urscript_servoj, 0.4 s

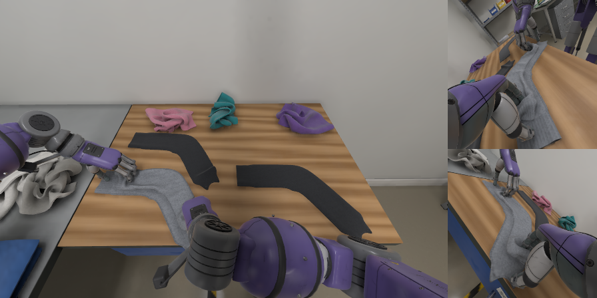R joints 53 17 -77 130 -2 -99 59, 310 68 822, 0 0 -100, 93 37 0, 50, tips 15 14 124, 21 80 125, 4 80 125, -12 80 121. L joints 80 66 -71 79 118 -68 -90, 453 329 820, 0 0 -100, -1 100 0, 57, tips 15 -11 125, 21 -82 125, 4 -83 125, -13 -83 121. Torso joints 425. Base. Head 0 50. Camera 166 0 1303, 64 0 -77, 0 -100 0
servoj([0.9196, 0.2936, -1.3479, 2.2605, -0.0411, -1.7234, 1.0318]) # right
rq_move(121) # right
set_thumb([0.015, 0.014, 0.124]) # right
set_index([0.021, 0.080, 0.125]) # right
set_middle([0.004, 0.080, 0.125]) # right
set_ring([-0.012, 0.080, 0.121]) # right
servoj([1.3960, 1.1509, -1.2414, 1.3843, 2.0547, -1.1947, -1.5726]) # left
rq_move(104) # left
set_thumb([0.015, -0.011, 0.125]) # left
set_index([0.021, -0.082, 0.125]) # left
set_middle([0.004, -0.083, 0.125]) # left
set_ring([-0.013, -0.083, 0.121]) # left
set_torso([0.425])
set_base([0.000, 0.000, 0.0000])
set_head([-0.0010, 0.8714])

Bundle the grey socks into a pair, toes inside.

servoj([0.9183, 0.2949, -1.3488, 2.2632, -0.0423, -1.7250, 1.0319]) # right
rq_move(120) # right
set_thumb([0.015, 0.014, 0.125]) # right
set_index([0.020, 0.080, 0.125]) # right
set_middle([0.004, 0.079, 0.125]) # right
servoj([1.3947, 1.1525, -1.2380, 1.3730, 2.0575, -1.2026, -1.5828]) # left
rq_move(105) # left
set_thumb([0.015, -0.010, 0.124]) # left
set_ring([-0.012, -0.083, 0.122]) # left
set_base([0.000, 0.000, -0.0001])
set_head([-0.0020, 0.8685])
